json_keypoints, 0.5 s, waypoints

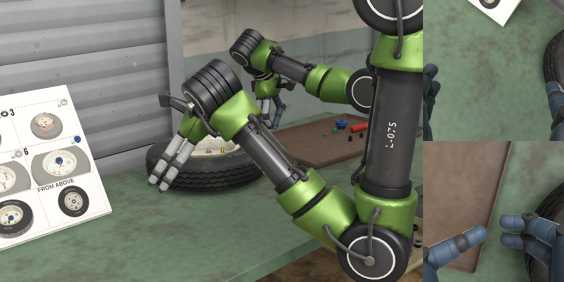R 689 -181 80, -14 -2 -99, -25 97 1, 13, tips 0 -16 129, 12 15 131, -12 14 130. L 499 297 152, 58 10 -81, 43 -88 20, 126, tips 0 75 146, 12 -74 146, -12 -74 146. Base. Camera -339 933 505, 72 -63 -29, -67 -75 -4
{"right": {"points": [705.9, -178.6, 199.3, 693.6, -197.5, 80.2, 685.3, -165.5, 80.6], "thumb": [0.0, -15.7, 129.4], "index": [11.5, 14.8, 130.7], "middle": [-11.5, 14.1, 130.3]}, "left": {"points": [430.2, 285.8, 249.1, 531.0, 233.2, 166.6, 467.9, 361.6, 137.0], "thumb": [0.0, 74.8, 145.6], "index": [11.5, -74.1, 146.4], "middle": [-11.5, -73.9, 146.5]}, "base": [0.0, 0.0, 0.000]}

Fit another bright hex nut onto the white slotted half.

{"right": {"points": [696.8, -391.6, 159.0, 689.0, -408.0, 39.2, 700.5, -376.7, 38.8], "thumb": [0.0, -15.6, 129.5], "index": [11.5, 14.7, 130.7], "middle": [-11.5, 13.8, 130.0]}, "left": {"points": [430.3, 285.3, 249.2, 531.1, 232.8, 166.6, 467.9, 361.2, 137.0], "thumb": [0.0, 74.1, 145.9], "index": [11.5, -73.7, 146.3], "middle": [-11.5, -73.4, 146.8]}}
